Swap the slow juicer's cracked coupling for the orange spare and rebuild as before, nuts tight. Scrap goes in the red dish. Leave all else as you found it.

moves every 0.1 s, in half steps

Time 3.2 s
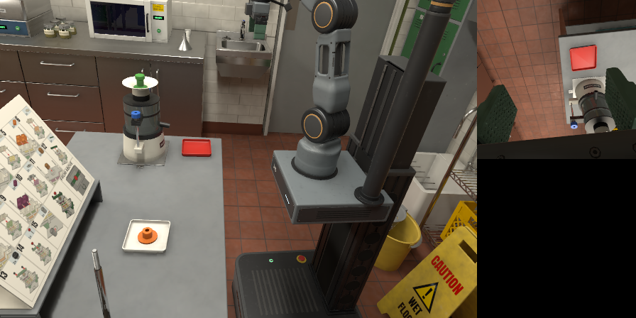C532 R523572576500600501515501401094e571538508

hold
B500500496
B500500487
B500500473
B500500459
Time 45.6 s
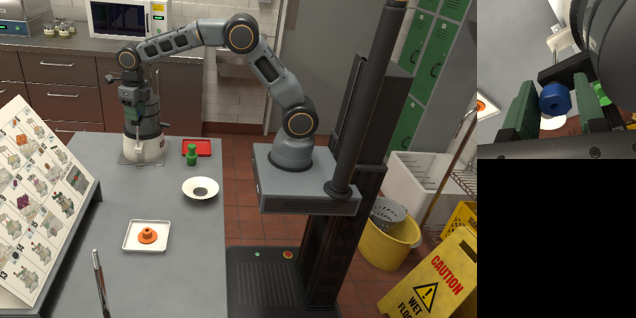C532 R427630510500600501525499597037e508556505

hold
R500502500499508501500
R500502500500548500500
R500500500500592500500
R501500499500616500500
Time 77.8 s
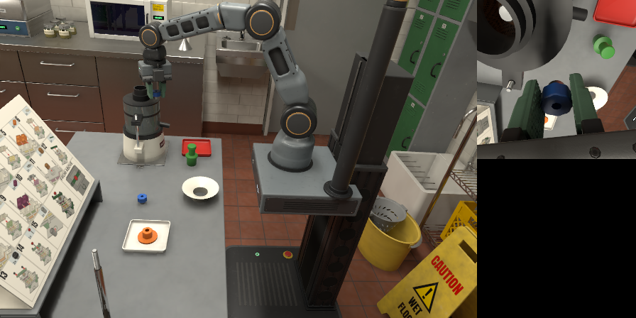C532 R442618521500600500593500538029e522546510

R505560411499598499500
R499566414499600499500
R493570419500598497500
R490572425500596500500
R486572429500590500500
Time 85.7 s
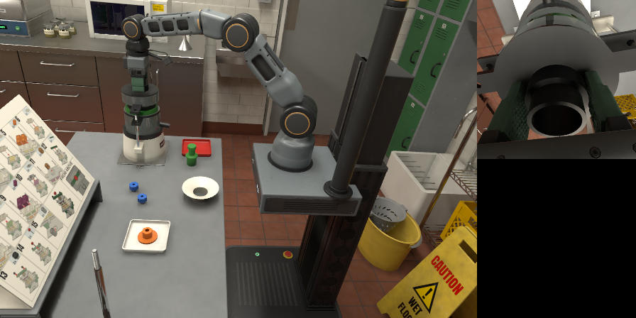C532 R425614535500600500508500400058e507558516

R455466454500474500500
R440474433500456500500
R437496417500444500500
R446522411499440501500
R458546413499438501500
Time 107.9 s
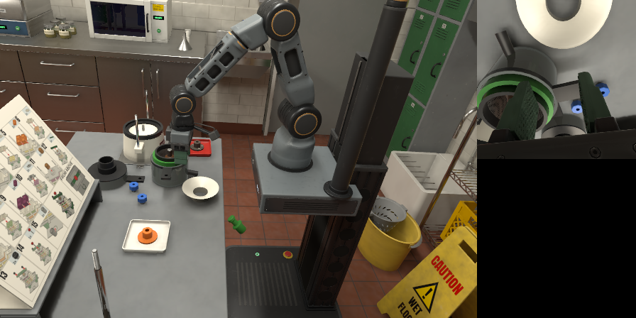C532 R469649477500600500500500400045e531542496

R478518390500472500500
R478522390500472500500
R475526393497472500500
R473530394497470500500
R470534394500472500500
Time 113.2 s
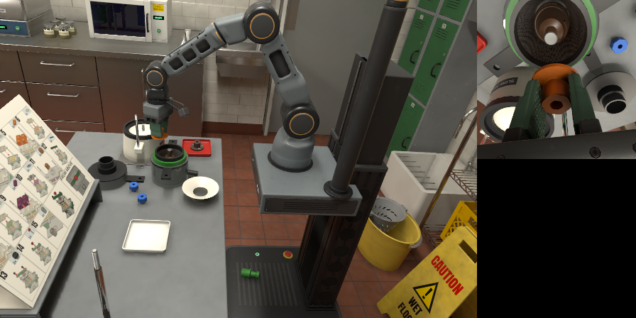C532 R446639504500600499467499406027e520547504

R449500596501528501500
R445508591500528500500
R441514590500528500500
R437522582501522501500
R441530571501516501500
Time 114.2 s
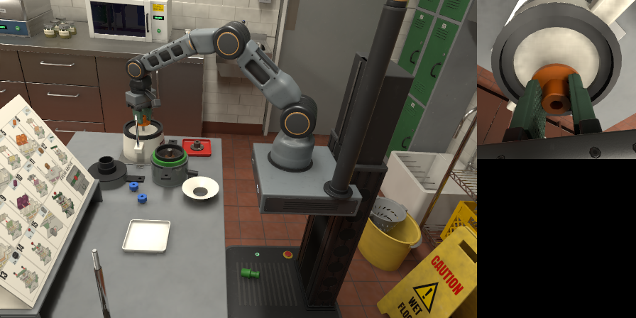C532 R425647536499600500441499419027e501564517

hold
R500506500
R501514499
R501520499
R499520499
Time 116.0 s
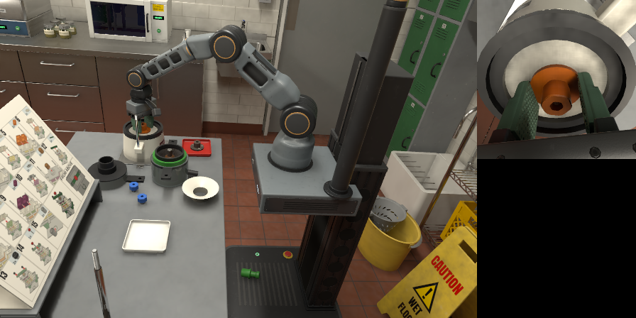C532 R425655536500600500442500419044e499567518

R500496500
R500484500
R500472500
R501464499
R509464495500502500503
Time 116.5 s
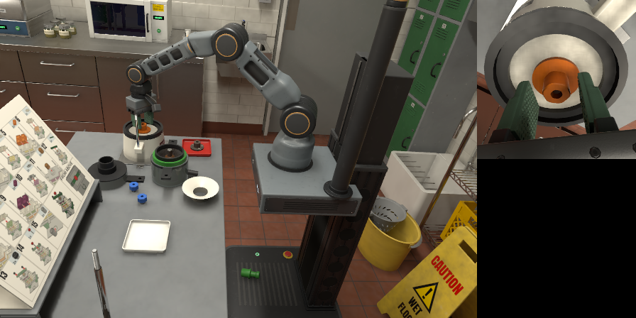C532 R425651536499600500441500419044e501565517

R526468478500510500500
R545474461500518500500
R556480446500526500500
R558486439500532497500
R556490434500536497500
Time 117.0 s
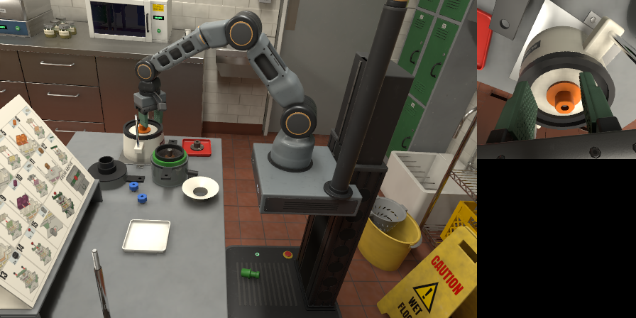C532 R437644525499600500428500431047e510554512

R554494431500536500500
R548500428500536500500
R545504425499536499500
R541508424499536499500
R539510421499536499500
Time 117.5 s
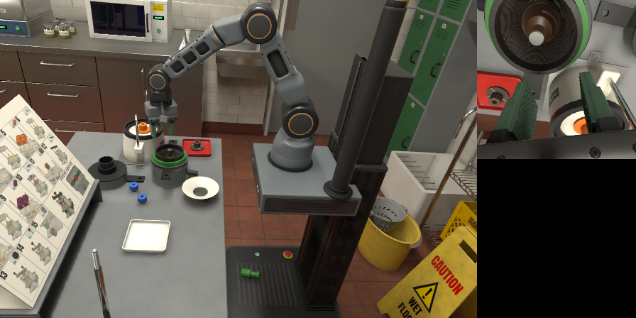C532 R449644505499600500409500459047e520547504

R533512421499536499500
R527516420500536500500
R523520419501534499500
R519522423500530497500
R512520440499520499500
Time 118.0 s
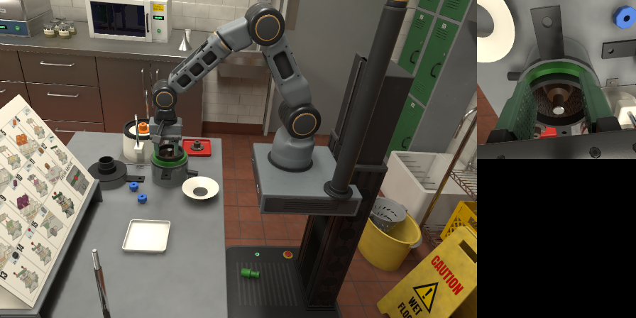C532 R456649484500600501401500489047e522547496

R506514459499510501500
R502506479
hold
hold
hold
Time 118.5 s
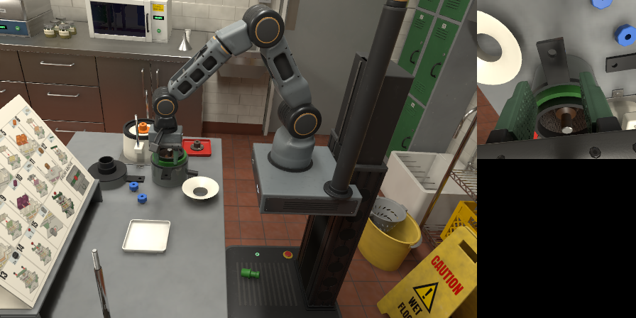C532 R457651478500600500400500493047e521547494

hold
R500512500
R501526501
R501544501501498499500
R500554500
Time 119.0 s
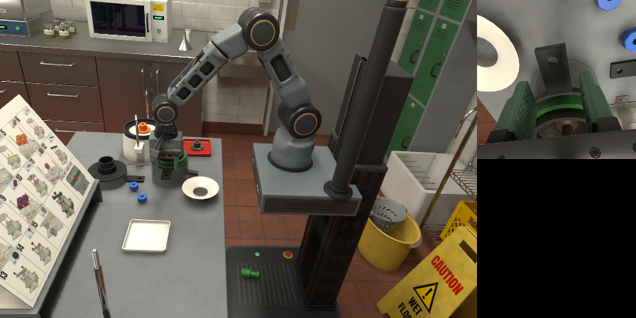C532 R457657479500600501400500492047e518549493

R499554499
R500548500
R501536501
R501526501
R500512500
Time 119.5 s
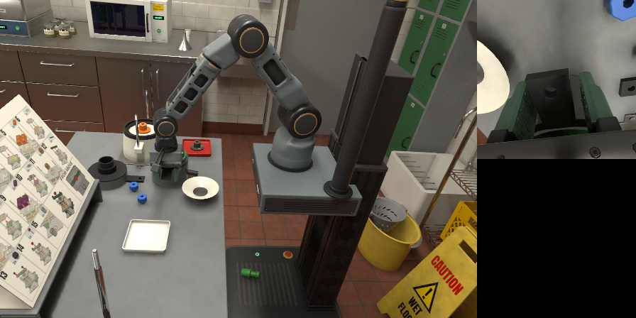C532 R457668479500600501400500492047e512554491

hold
hold
R499500501500500500460
R499500501500500500460
R500500500500500500460
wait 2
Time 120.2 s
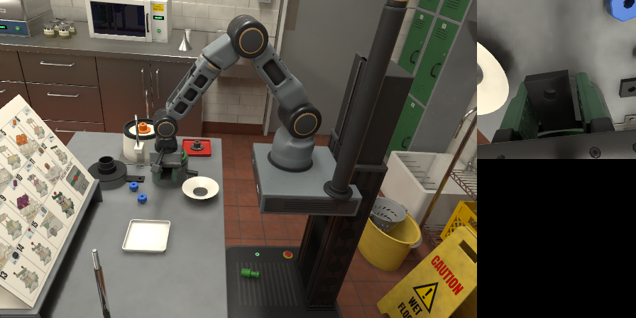C532 R457668479500600501400500492035e511554491

R500500500500500500460
hold
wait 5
R500490500
R500478500
R498454504
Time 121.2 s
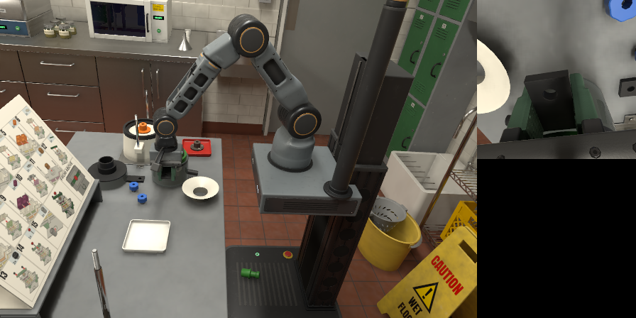C532 R457667478501600499400500492030e512553492

R498434510
R495418518
R495416527
R492418532
R487422539
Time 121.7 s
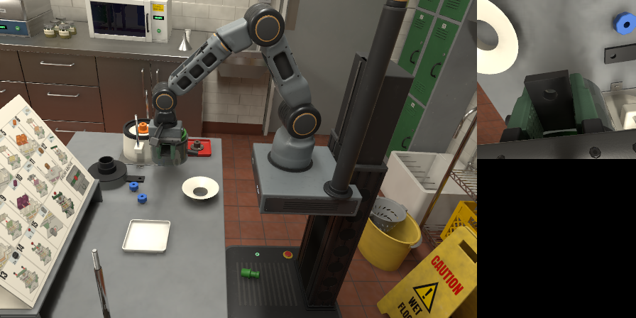C532 R456647484500600499400500492030e523546496

R484426545
R480430549
R474434551
R468440554
R460446556
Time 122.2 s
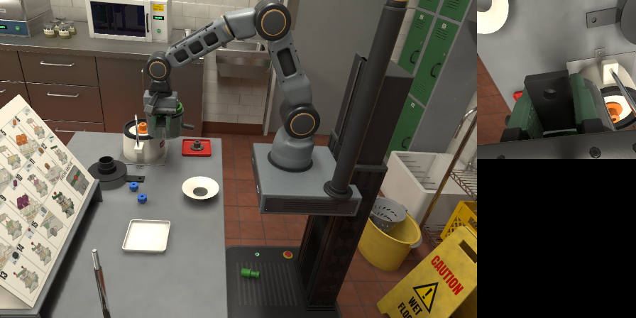C532 R450629497501600500400501492030e527544501

R454454556
R445464556
R441474554
R434494550
R433512543
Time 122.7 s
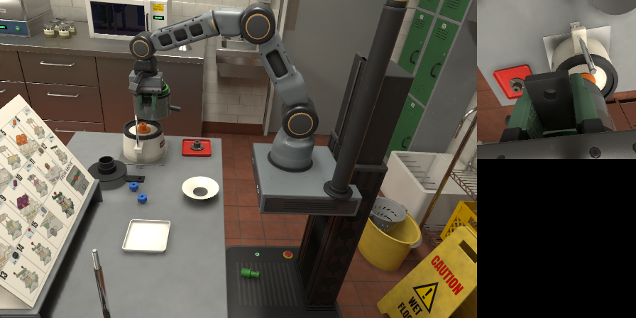C532 R436622511501600500400501492030e517549506

R445534529
R462544518
R483538508
R491526502
R499512499
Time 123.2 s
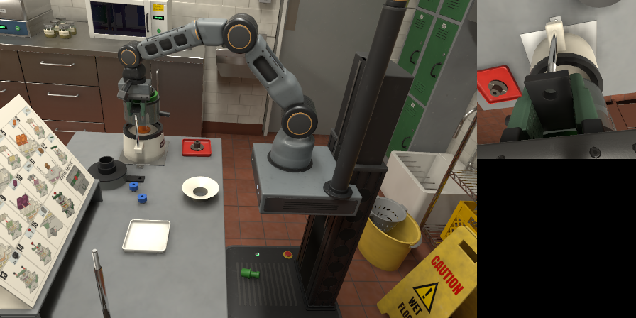C532 R427631516501600500400501492030e507557508

hold
hold
R501494501506500500500
R501496501
hold
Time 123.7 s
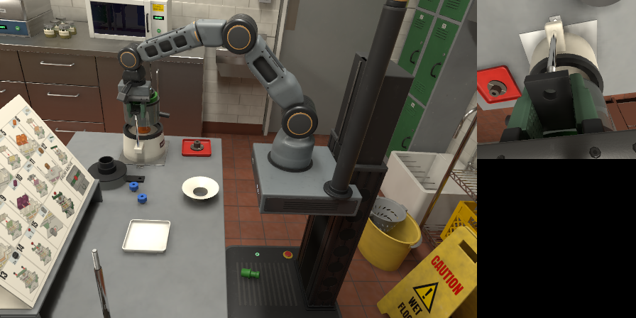C532 R427632516501600501400501492030e507557508

hold
R501502499
R501510499
R501516499501500499500
R501518501
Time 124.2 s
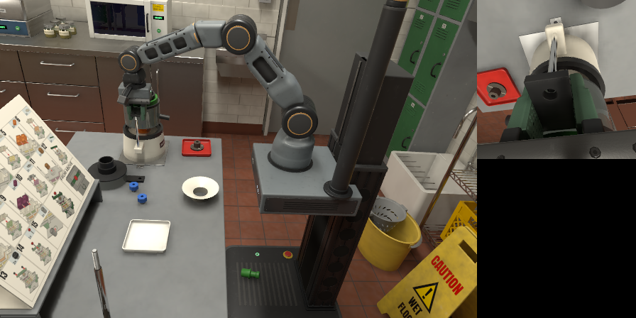C532 R427634515501600500400501492030e506557508

R501518501
R500516500504498502500
R500510500503502500500
R500504500503506500500
R501506501
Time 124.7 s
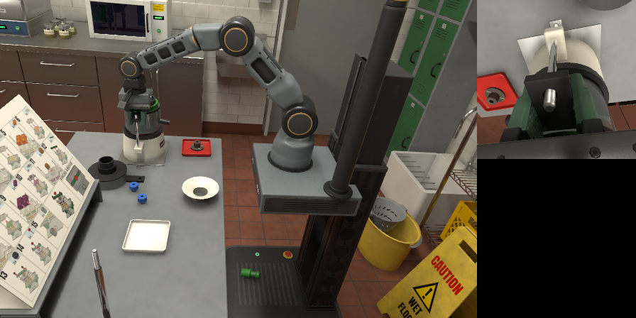C532 R427639515501600500400501493030e505559508

R501510501503498500500
R503512500
R500512500
hold
hold
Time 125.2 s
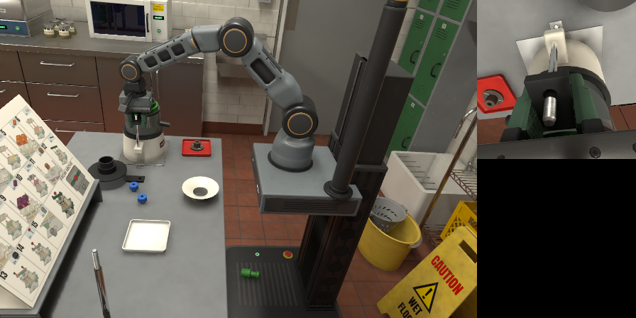C532 R427641515501600501400501493030e504559508

R501500501
R500496503
R500494503
R500496503
R499498501
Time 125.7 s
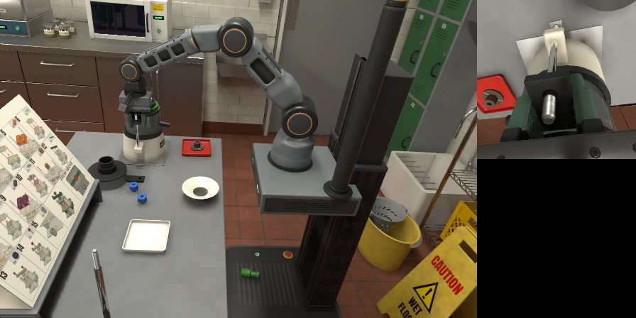C532 R427641516501600500400501493030e504559508

R500500500
R500502500
hold
R501500501
hold
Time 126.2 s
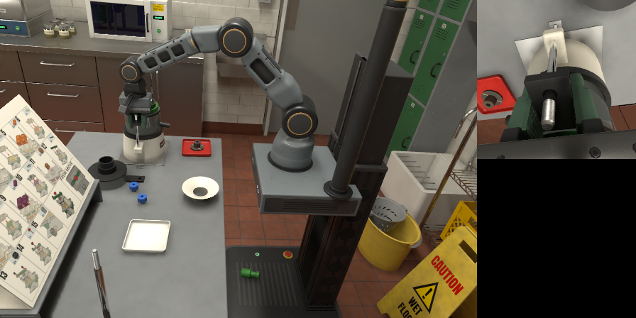C532 R427642516501600501400501493030e504560508

hold
hold
R500500500500500500516
hold
hold
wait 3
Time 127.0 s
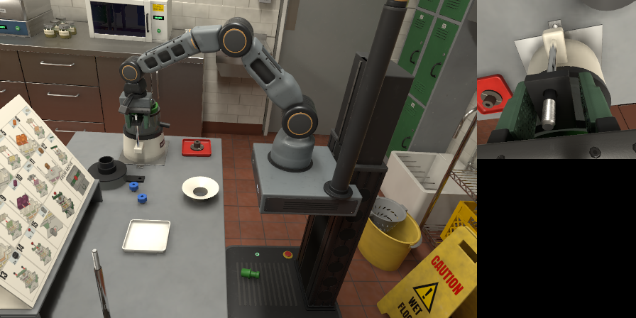C532 R427642516501600501400501492046e504559508

R500492500
R500476500
R500454500
R500434500
R499430499500498500524
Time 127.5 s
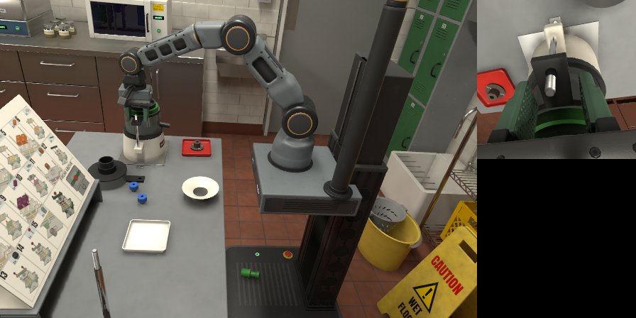C532 R427633516501600501400501492046e507557508

R497440497499496499500
R493460493499482499500
R486474485499460501500
R482484478499436501500
R478492474500414500500
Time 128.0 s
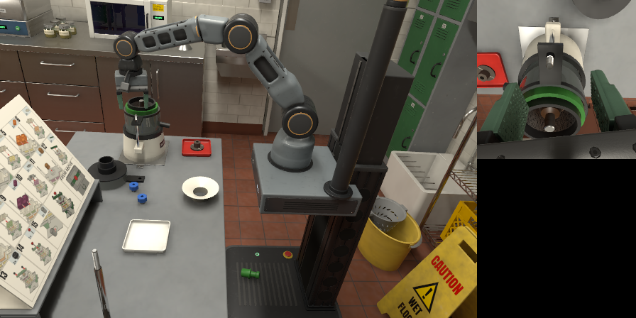C532 R425623513500600500406500465070e507557507

R474500469500400500500
R474508466499390501500
R476516468499386501500
R476522471499386501500
R476526474499386501500
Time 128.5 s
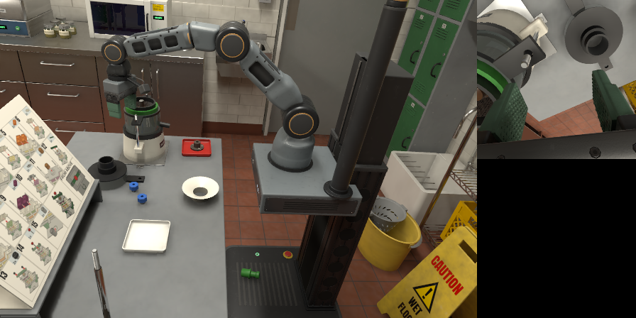C532 R418625505500600500478500403070e501562504

R480530475499386501500
R483532475499388501500
R482532478499388501500
R481534479500386500500
R484536480500386503500
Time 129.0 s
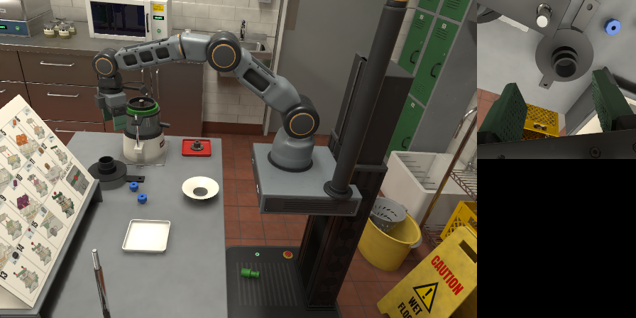C532 R413634498501600500573499432070e496569501

R485538481500390503500
R485540481499396501500
R481554477500418500500
R476574471500452500500
R477576472500480500500
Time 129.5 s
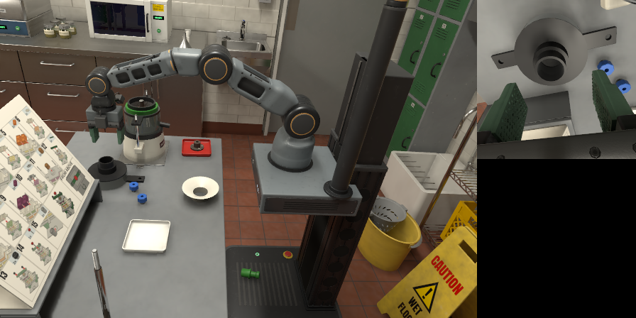C532 R408647492500600500600500504070e490579498

R484560480499494501500
R492534488
hold
hold
hold
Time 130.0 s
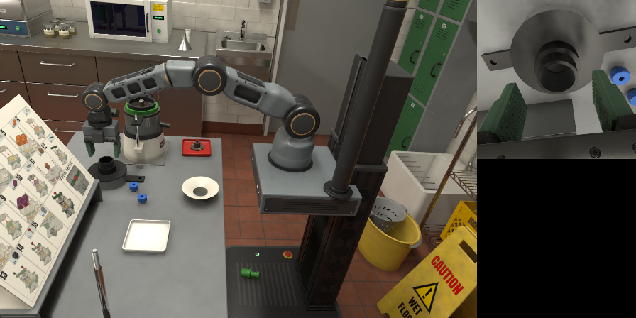C532 R405656489500600499600500507070e487585497

hold
hold
R501516501
R500536503501500499500
R500554503
R500560500
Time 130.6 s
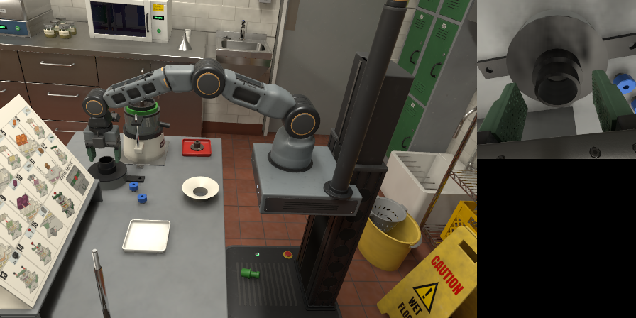C532 R405662490501600500600499507070e486589496

R501548499
R500534500
R500516500
hold
hold
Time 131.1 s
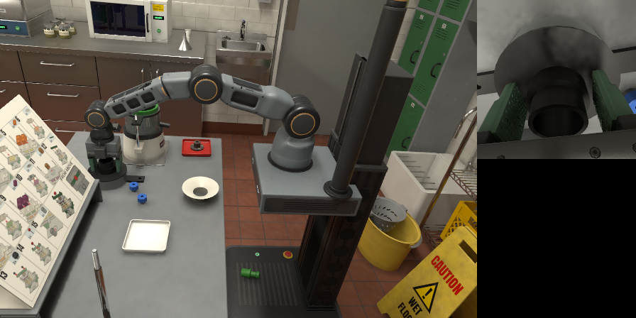C532 R405670489500600500600500507070e485592496

R500498500500500500460
R500500500500500500460
R500500500500500500460
R500500500500500500460
R500500500500500500460
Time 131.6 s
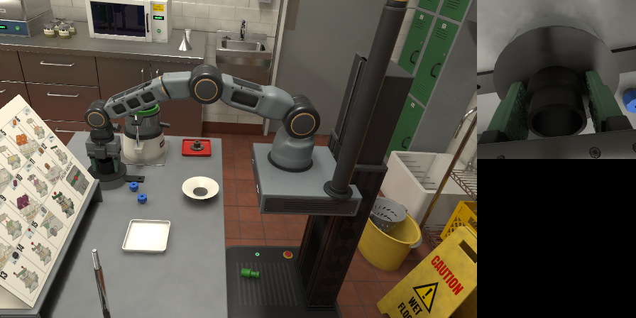C532 R405670489500600500600500507058e485592496

R500500500500500500490
R500500500500500500490
R500500500500500500490
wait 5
R500484500
R500466500500504500500
R500434503501514501500
R498410504500526500500
R497394508500540500500
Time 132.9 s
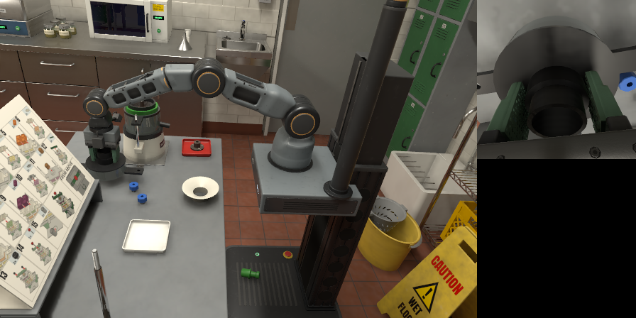C532 R405658490500600500600500497058e487586497

R498392513500552500500
R499392520500558500500
R498392527500558500500
R499398534500558500500
R501402543500558500500
